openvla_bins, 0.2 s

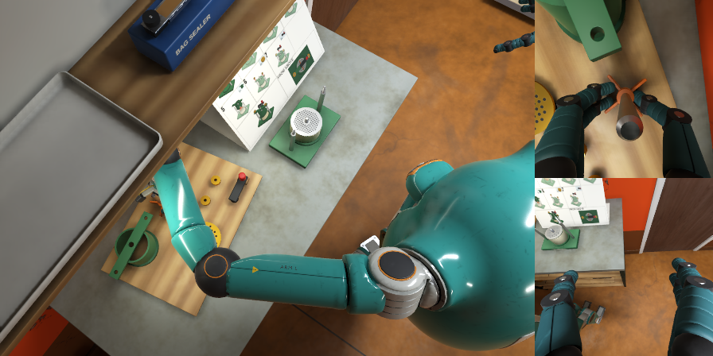R 573 -354 877, -58 -16 80, 56 -79 25, 126, tips 0 -75 146, 12 74 147, -12 74 147. L -289 68 1048, -23 50 83, -66 -71 24, 24, tips 0 20 145, 12 -20 147, -12 -22 146. Base. Camera 1048, -1 -30 -95

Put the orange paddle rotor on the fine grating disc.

128 128 128 128 128 128 255 128 128 128 128 128 128 128 128 128 128 125 118 128 128 128 19 128 130 129 128 128 128 128 126 129 128 128 128
